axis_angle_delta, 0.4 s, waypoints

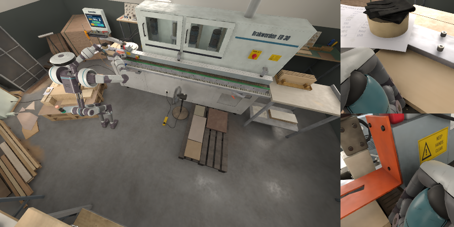R 969 -258 916, 57 36 -74, 52 -86 -2, 0, tips 29 53 100, 27 52 150, 9 55 93. L 1019 93 916, 19 -44 -88, -76 -63 15, 0, tips 29 -53 100, 27 -56 152, 9 -55 93. Base. Camera -951 -1356 2154, 54 5 -84, 12 -99 1

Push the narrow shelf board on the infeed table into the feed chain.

right position: -3.1 3.2 0.0; rotation: 0.34 0.00 -0.94 0.4; thumb: 0.0 0.1 -0.1; index: -0.2 0.6 0.2
left position: 0.5 1.2 -0.2; rotation: -0.48 -0.63 -0.61 0.7; thumb: 0.0 -0.2 -0.1; index: -0.1 -0.4 0.1
base: 0.0 0.0 0.0
